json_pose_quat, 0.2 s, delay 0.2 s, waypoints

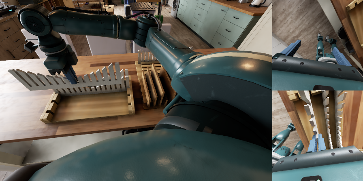R 485 -108 169, 0 0 -100, 77 -63 0, 7. L 318 243 295, 0 0 -100, 0 -100 0, 110. Base. Head -46 49. Camera 84 -56 466, 46 -47 -75, -72 -70 0
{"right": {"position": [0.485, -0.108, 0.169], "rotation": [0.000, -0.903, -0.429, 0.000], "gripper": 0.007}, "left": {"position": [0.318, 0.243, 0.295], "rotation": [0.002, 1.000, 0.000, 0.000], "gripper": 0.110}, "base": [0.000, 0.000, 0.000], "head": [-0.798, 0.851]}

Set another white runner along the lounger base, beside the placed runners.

{"right": {"position": [0.479, -0.116, 0.151], "rotation": [0.002, -0.904, -0.428, -0.001], "gripper": 0.000}, "left": {"rotation": [0.000, 1.000, 0.000, 0.000]}}
